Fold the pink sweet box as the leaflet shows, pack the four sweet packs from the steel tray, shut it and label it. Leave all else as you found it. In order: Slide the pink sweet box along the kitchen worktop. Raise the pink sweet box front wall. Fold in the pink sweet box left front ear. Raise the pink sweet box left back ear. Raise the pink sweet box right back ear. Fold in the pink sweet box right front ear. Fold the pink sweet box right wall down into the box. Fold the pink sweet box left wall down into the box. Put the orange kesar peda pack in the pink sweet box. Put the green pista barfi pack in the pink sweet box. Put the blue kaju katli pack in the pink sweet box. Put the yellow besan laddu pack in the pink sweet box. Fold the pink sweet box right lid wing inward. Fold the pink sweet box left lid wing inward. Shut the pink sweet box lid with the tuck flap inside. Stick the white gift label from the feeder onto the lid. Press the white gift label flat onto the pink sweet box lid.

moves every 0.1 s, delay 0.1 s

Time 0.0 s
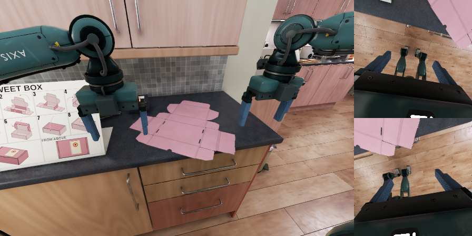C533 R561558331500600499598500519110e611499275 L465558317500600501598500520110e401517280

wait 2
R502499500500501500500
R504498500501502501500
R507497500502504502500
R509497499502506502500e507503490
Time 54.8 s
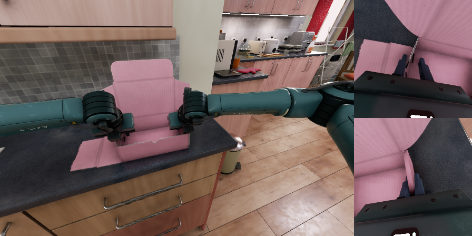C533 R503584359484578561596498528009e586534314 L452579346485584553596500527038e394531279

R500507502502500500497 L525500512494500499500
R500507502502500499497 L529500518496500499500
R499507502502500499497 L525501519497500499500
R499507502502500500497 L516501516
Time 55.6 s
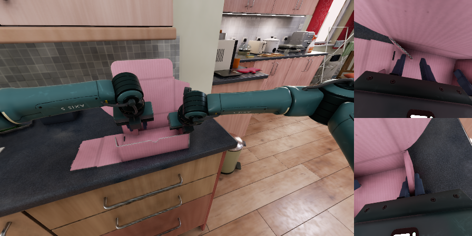C533 R503584359484578561596498527009e585533314 L464575349486587548596500528037e405529287

L492479481500500499500
R500507502 L485477483500500498500e482486485
L478483486498499494500
L474492488497498489500
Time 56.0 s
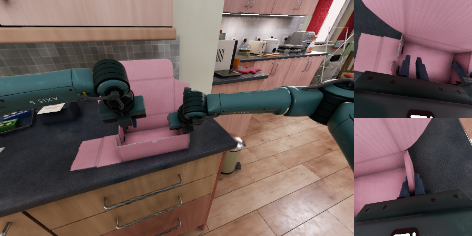C533 R503584359484578561596498528009e585533314 L457567341491588547596494528003e398525281

L467498487496498485500
L463499487496497483500
L460499487495497482500
L458499487495497482500
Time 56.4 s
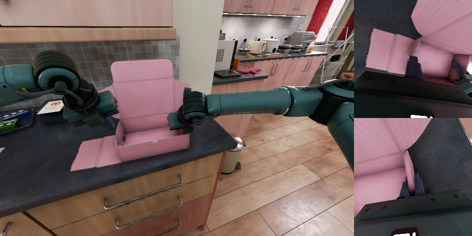C533 R503584359484578561596498528009e586533314 L441566334512590542590472533000e381531265

L455497488496497482500
R500507502502500500500 L453497490496497482500
R501506502501500503500 L452497491495498482500
R501505502500500507500 L455498492496498483500
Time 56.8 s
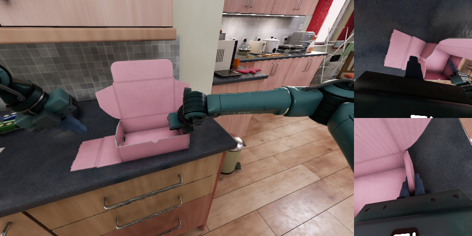C533 R503584359482578560596501528009e586533314 L421564330534586537579452539000e371538247

R502504502499500511500 L465502494497498486500
R503503502498501513500 L475510497498498488500
R503503502498501513500 L486522502500499490500
R502503502499500512497 L493532505502500490500
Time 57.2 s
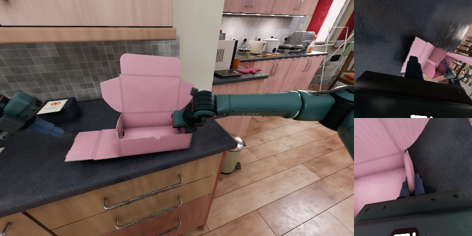C533 R504584359469576557595519526009e593536311 L412570329548579537568439540000e368542238

R501503502500500508497 L501533506502500491500e498508493
R501503502501500503500 L509528507502500491500
L521522510503500491500
L531518511502500491500
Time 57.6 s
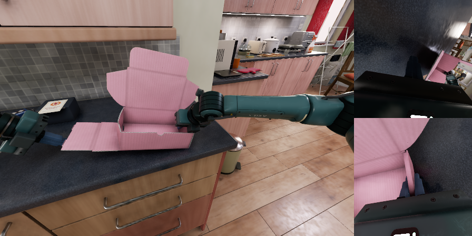C533 R504584359466576556594523526009e596537309 L416580332557572540561430538000e368546237

L530513510502500492500
L522509507502499494500
L511505504
L503502501500500499500
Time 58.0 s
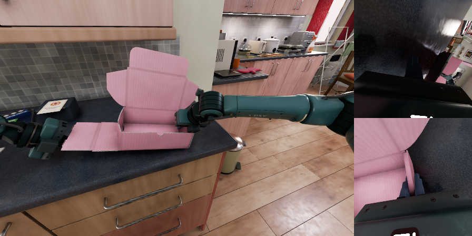C533 R504584359466576556594523526009e596537309 L425584335563565542554424536000e369549240

hold
hold
L500500501
hold
R500503501 L503491501501500497500
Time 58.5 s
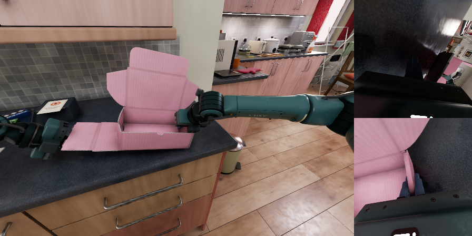C533 R504584359466576556594523526009e596537309 L425584335563565542554424537000e369549240

R500503501502500499500 L507474502502500492500
R499504501503500497500 L509468504505499491514
R499505501504500493500 L509475505509496496500
R498506501504500490500 L510485505511493501528
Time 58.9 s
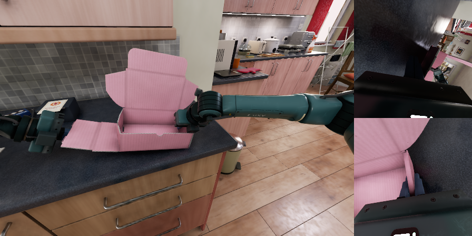C533 R504584359470576557595518527009e594537311 L428574336568556548546417532009e368548238

R498506501505500489500 L512491506511492503500
R498507501505500489500 L514494508511492503525
R499507501505500489500 L516495509511493504500
R499507501504500491500 L519495510511492505522
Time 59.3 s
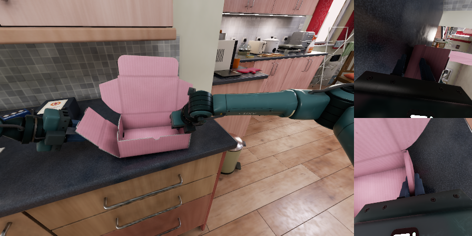C533 R503584359482578560596501528009e588534313 L435571339557550565548415522047e368547237

L524494511510492504500
R500507501502500497500 L528495513510492504521
L530499514509492505500
R500507501502500499500 L528498512508493504500e510506527
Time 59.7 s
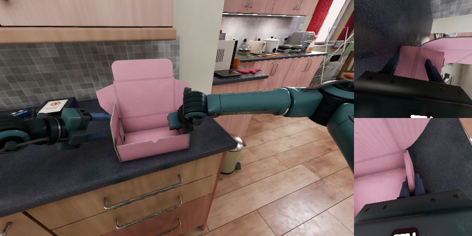C533 R503584359484578561596498527009e586533314 L447569344546543578552416516072e370548245

L522495509
L515496506501499501500
L507499503
L502501502
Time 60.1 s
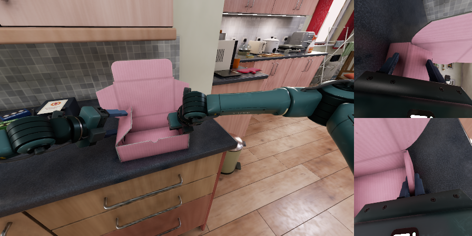C533 R503584359484578561596498527009e586533314 L452567346544542580552416515072e373549252

R500507501
hold
L501503502499501503491
L501506503497501511500
L502509504495501517487
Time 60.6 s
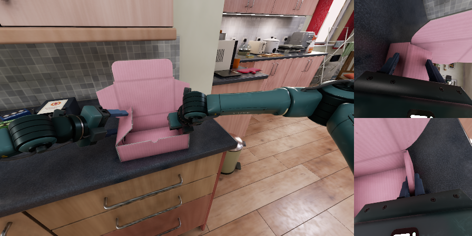C533 R503584360485578561596498527009e586533314 L452568346541546579558420516064e373547253

L503510504494501519500
L502510502494501519492
L501511502494500519500
L501511501494500519491
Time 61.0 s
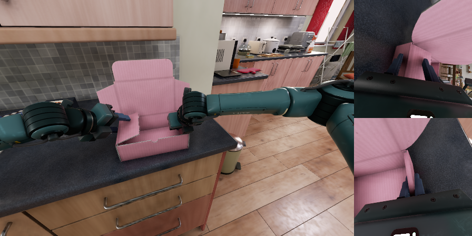C533 R503584360485578561596498526009e585533314 L452571347524563574579444522047e378542262

L500511501494501519500
L500510501494501518488e515485519
L497511500493500519500
L498511500493501519500
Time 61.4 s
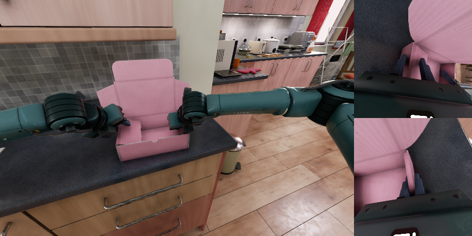C533 R503584360485578561596498526009e586533314 L452573347508571570590465525032e384536269

L498515500493500519500
L497518500493500519500
L495518500493500520500
L493515499493500520500
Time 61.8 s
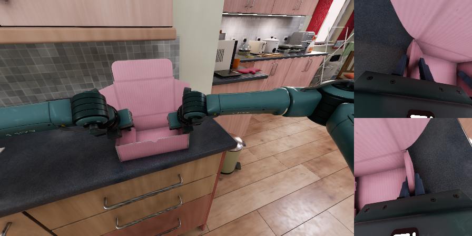C533 R503584359485578561596498527009e585533314 L451577347488576564596493526032e391532277

L493512499494500518503
L493508499495499516494
L494503500496499513500
L493502499496499509478
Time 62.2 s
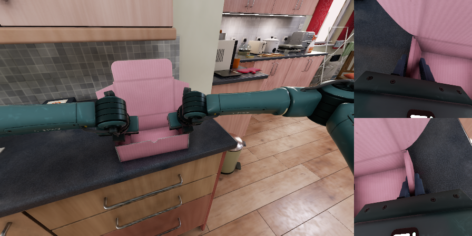C533 R503584359484578561596498527009e585533314 L450580346471575560595516526031e398529282

L492502499
L494503500499499501490
L499504501500499495492
L500503502502499490492
